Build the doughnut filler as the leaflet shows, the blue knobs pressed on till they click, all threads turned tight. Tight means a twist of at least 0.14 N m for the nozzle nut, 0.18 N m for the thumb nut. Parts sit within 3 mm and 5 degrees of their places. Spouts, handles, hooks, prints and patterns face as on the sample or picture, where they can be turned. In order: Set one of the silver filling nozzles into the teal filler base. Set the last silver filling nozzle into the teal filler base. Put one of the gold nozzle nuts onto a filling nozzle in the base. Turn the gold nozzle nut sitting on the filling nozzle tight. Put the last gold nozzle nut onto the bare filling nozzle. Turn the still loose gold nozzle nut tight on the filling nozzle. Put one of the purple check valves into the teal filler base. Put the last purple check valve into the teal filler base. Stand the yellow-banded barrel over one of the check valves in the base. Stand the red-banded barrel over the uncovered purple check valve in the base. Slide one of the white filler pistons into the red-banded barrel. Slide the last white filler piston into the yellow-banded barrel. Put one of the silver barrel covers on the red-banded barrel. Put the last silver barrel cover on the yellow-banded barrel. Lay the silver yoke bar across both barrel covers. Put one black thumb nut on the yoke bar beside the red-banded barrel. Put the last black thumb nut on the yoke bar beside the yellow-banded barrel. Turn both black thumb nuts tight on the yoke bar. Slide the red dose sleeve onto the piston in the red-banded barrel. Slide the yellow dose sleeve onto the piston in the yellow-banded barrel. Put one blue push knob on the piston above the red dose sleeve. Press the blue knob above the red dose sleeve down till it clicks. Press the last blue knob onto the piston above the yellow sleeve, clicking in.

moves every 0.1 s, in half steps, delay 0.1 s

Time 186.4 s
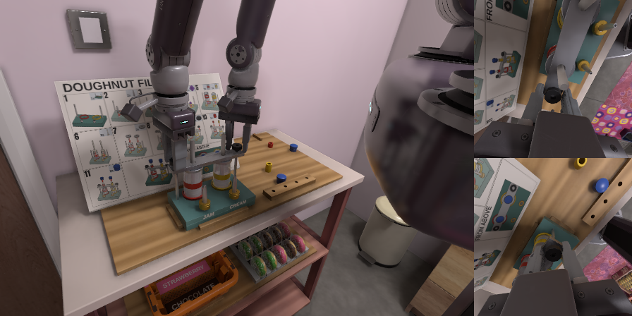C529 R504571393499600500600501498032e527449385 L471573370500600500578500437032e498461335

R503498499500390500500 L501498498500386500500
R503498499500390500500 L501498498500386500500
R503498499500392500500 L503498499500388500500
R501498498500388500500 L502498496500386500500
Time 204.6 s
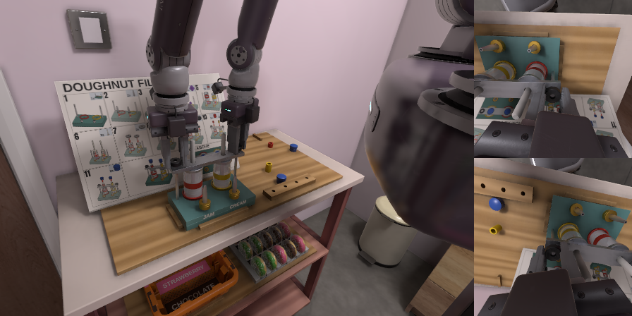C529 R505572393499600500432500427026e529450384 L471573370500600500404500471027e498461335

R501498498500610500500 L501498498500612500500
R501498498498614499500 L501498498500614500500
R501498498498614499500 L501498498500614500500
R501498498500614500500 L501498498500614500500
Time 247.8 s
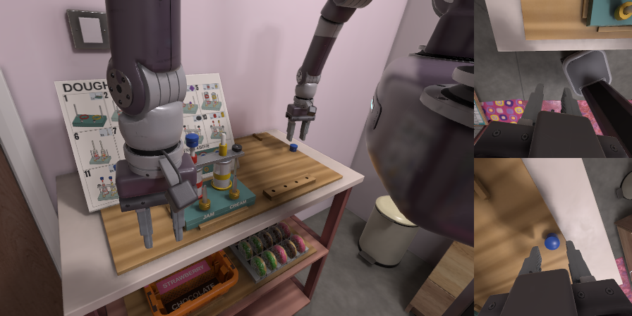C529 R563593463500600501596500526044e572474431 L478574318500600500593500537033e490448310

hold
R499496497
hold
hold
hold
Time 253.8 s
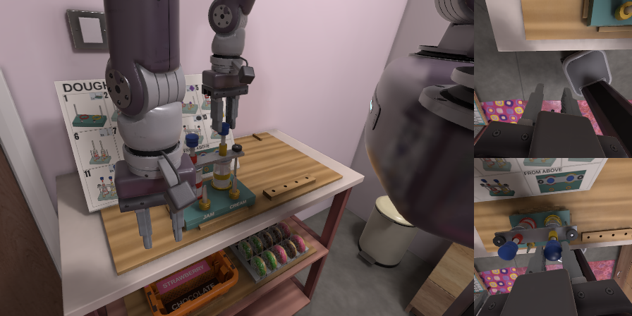C529 R496556388500600500578500562029e531439377 L478574317500600500593500537033e490448310

R503518499
R503510499
hold
hold
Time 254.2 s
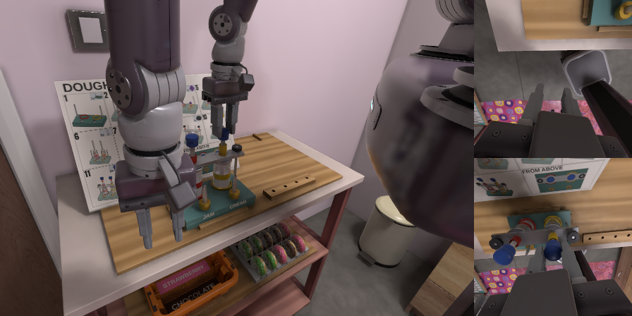C529 R496558388500600500578500562029e530441378 L478574317500600500593500537033e490448310

R503506499
R504512500
R505518498
R507524499
R507530499
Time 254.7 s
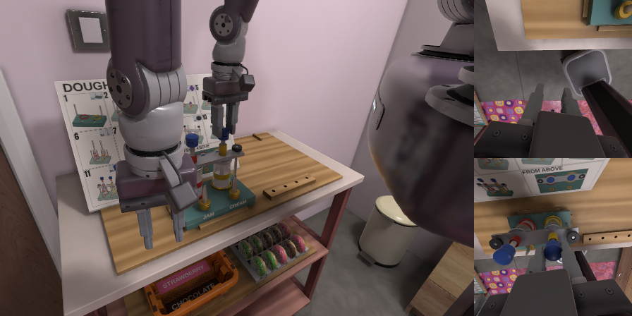C529 R496558388499600501578501562029e530442378 L478574317500600500593500537033e490448310

R508534497
R508536497
hold
hold
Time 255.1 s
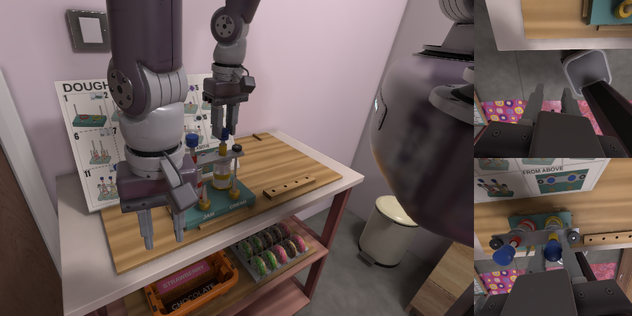C529 R496559388498600501578501562030e530442378 L478574317499600500593500537033e490448310

hold
R507514499
R502498501497500497510
R502496501
hold
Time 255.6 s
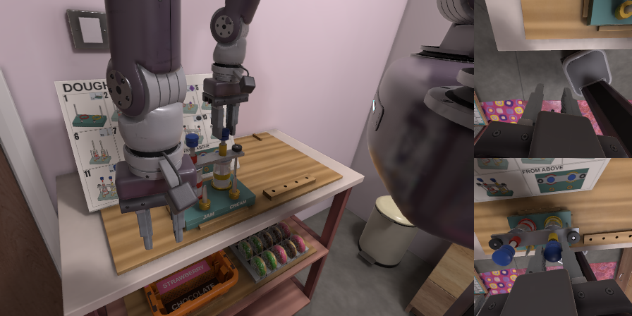C529 R496559388499600500578501562038e530442378 L478574317500600500593500537033e490448310

R505494498
R503492497
R503482499
R503472499
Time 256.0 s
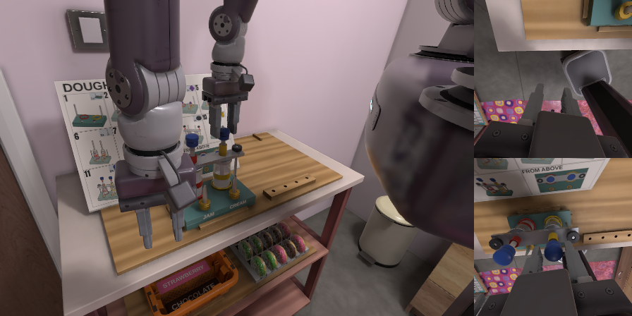C529 R496558387500600500578501562040e530441378 L478574317500600500593500537033e490448310

R508460491
R520454478
R534452462
R544456449501500498520
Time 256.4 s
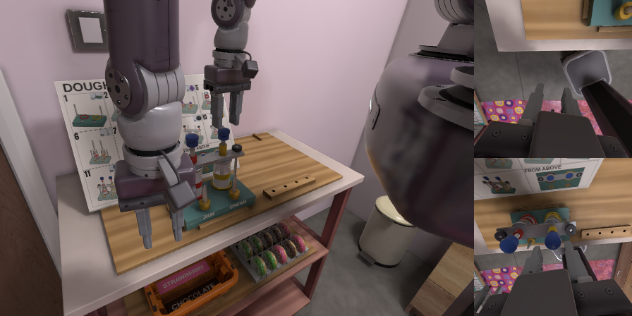C529 R497551386499600500578501562040e534435375 L478574318500600500593500537033e490448310

R547462446
R544470449
R539478456
R530486467
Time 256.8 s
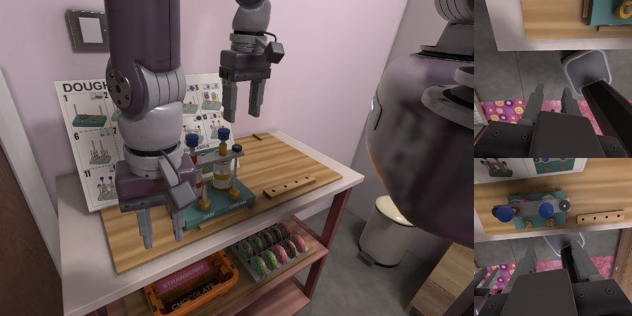C529 R507543375500600500578500562060e541425368 L478574317500600500593500537033e490448310

R517494481
hold
hold
hold
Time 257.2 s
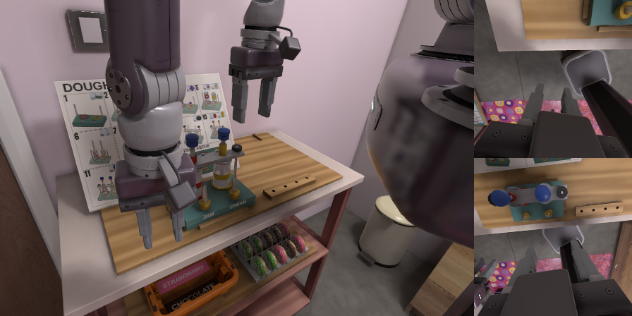C529 R510541371500600500578500562060e544423366 L478574317500600500593500537033e490448310

hold
R503498499
hold
hold
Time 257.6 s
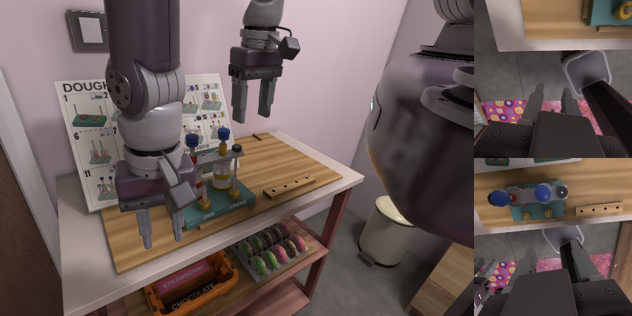C529 R510541371500600500578500562060e544423366 L478574317500600500593500537033e490448310

hold
hold
hold
hold
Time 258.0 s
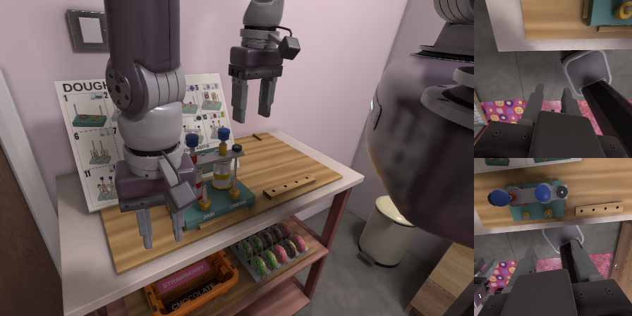C529 R510541371500600500578500562060e544423366 L478574317500600500593500537033e490448310

done
